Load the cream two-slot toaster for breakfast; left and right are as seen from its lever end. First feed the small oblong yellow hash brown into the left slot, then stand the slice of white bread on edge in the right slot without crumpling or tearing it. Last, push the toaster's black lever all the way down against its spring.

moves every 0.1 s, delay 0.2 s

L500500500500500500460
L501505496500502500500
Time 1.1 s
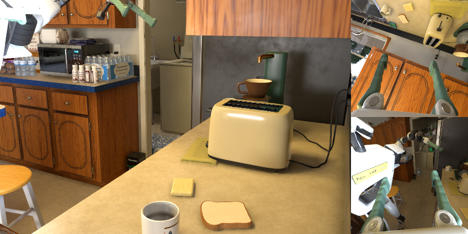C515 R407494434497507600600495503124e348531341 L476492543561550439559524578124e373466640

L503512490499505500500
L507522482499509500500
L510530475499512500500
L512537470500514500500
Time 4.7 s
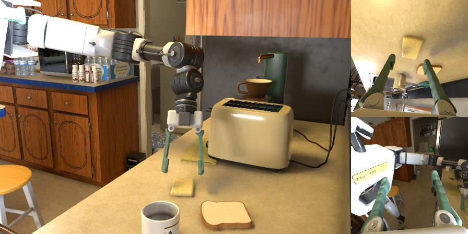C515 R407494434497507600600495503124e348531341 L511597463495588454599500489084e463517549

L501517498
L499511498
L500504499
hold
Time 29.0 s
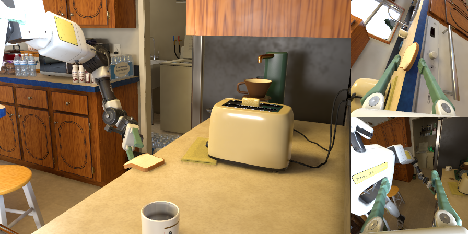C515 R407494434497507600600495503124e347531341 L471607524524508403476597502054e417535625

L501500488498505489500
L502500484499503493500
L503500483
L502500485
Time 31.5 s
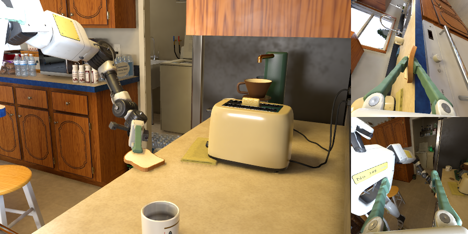C515 R407494434497507600600495503124e348531341 L473602514512519403480596517007e423528624

L505487496512501515500
L506487495512501515500
L506489495512501514500
L508488494512500514500
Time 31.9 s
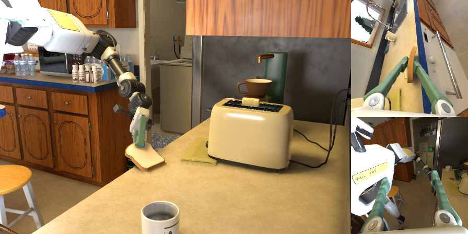C515 R407494434497507600600495503124e348531341 L475596512506539408460585533007e424518626

L508488493511498514500
L511484493508495513500
L514477494503490512500
L518472494500486510500
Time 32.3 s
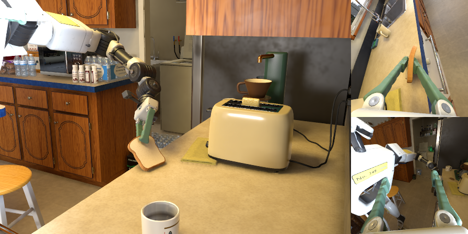C515 R407494434497507600600495503124e348531341 L478591510497554416442568546007e429516623

L520468495499484509500
L523466496499484509500
L525466497499484510500
L526466498499484509500
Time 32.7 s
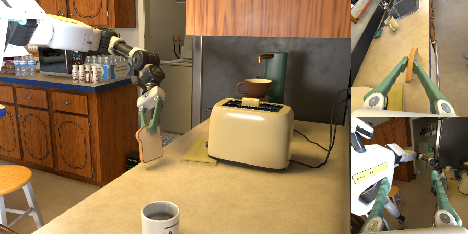C515 R407494434497507600600495503124e347531341 L486579507504556417424556534007e430514622

L527465499499484509500e504491498
L527465500499484509500
L528465500500484508500
L528467501500484508500
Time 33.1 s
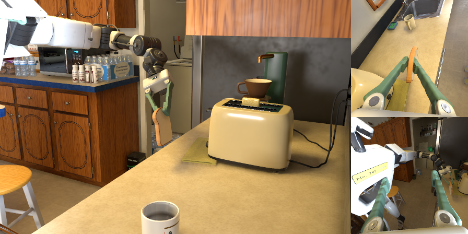C515 R407494434497507600600495503124e348531341 L497564506516556419411544513007e431510622

L530468502500483508500
L531470502500483508500
L532472503500483508500
L534474503500483507500
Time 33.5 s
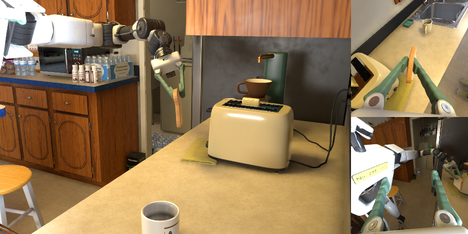C515 R407494434497507600600495503124e347531341 L510549507528559424406532490007e435509618

L535477504500483507500
L536481504500483507500
L538484505500483507500e520490475
L539488506501483506500
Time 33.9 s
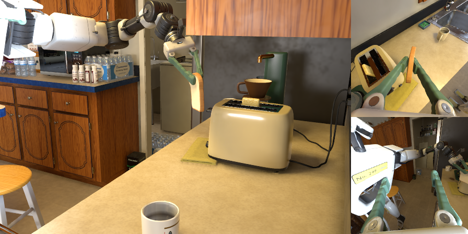C515 R407494434497507600600495503124e347531341 L525538508539562433408521466007e443507610

L540490507501482506500
L540494506500482506500
L540498506500482505500
L539501507500482505500
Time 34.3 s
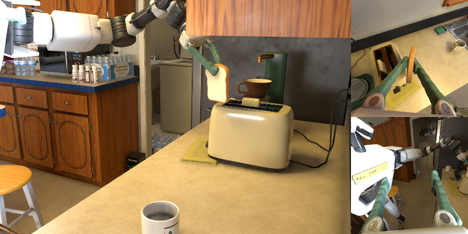C515 R407494434497507600600495503124e348531340 L542532511548567444418511443007e452503598

L537503507500482505500
L532505505500482504500
L524507503500483503500
L516506502499486502500
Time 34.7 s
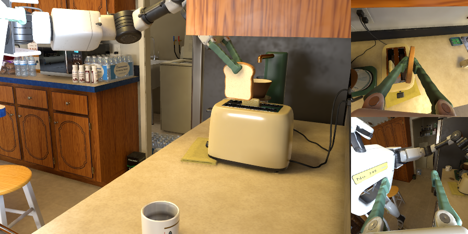C515 R407494434497507600600495503124e348531341 L559531513555571457435504424007e459498584

L509505502499490502500
L504503501500494501500
L502501500
hold
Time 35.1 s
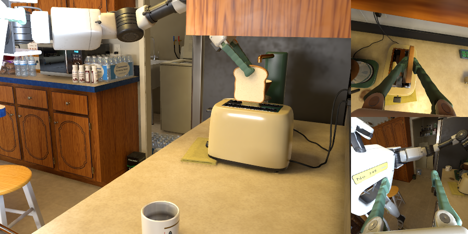C515 R407494434497507600600495503124e348531341 L567534514559574468452500412007e462497575

L500500500500499500500
hold
hold
hold
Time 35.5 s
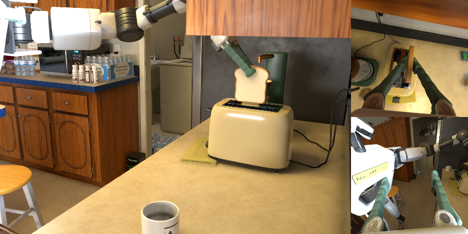C515 R407494434497507600600495503124e348531340 L567534514560574470455500411007e462497574

hold
L501505500500501500500
L502511501500502500500
L502519501
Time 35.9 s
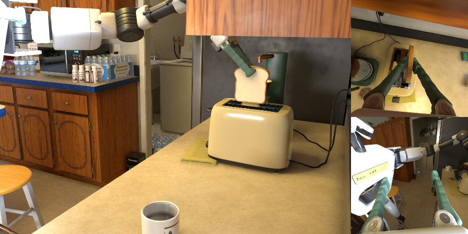C515 R407494434497507600600495503124e348531341 L567534514560574470455500411007e462497574

L501525501
L500529500
L500531500e497514507
L500529499
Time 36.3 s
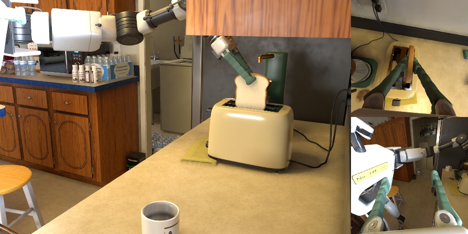C515 R407494434497507600600495503124e348531341 L568542515559574469454500411007e462501575

L499523499
L499516500
L500508500500499500521
L500503500
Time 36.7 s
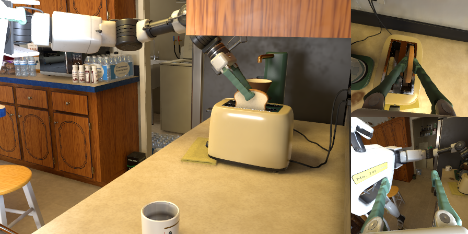C515 R407494434497507600600495503124e347531341 L568554514559574469453500411007e461507577

hold
hold
hold
hold
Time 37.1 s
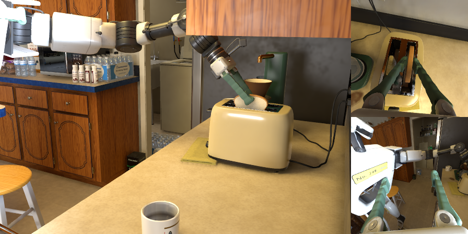C515 R407494434497507600600495503124e347531341 L568556514560574469454500411019e460508578

hold
hold
hold
L496491502500501501500
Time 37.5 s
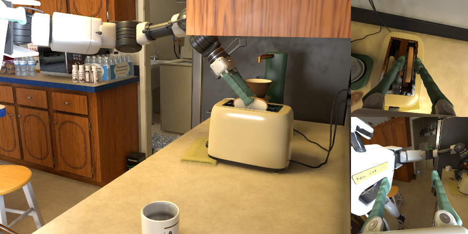C515 R407494434497507600600495503124e347531341 L568557514560574469454500411028e460508578

L491480505
L484470510501501502500
L476469515502502503500
L468482522502502504500
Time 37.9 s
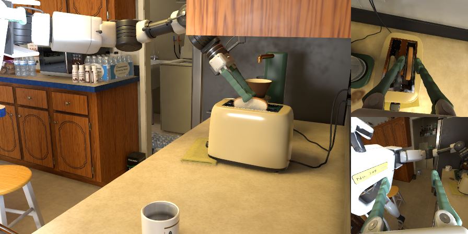C515 R407494434497507600600495503124e348531341 L566552515559575469454500411028e460506579

L463500528502501505472
L462516531502501505500
L465525529502502504500e479507538
L470528524502502504500
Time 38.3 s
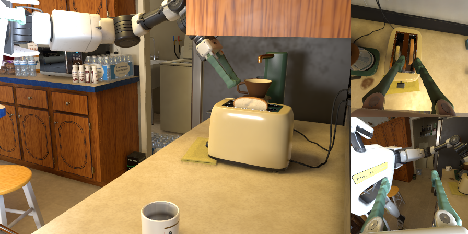C515 R407494434497507600600495503124e347531341 L553545524555578470452500412028e456503590

L475526519502502504500
L482521513502501504500
L489516508501501504500
L495510504501501503500
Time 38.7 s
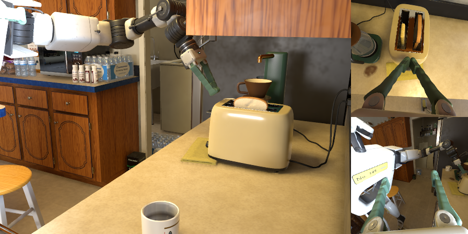C515 R407494435497507600600495503124e348531341 L539555535550582472450501413000e448507603

hold
hold
hold
L500508500
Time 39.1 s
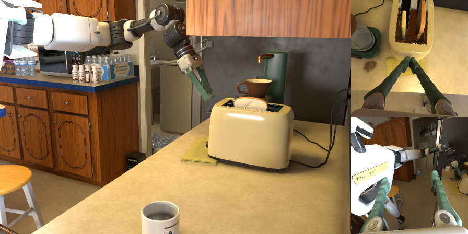C515 R407494435497507600600495503124e348531341 L536560538547584472449500414000e447507605

L500518500
L500525501
L500528501
L500531500
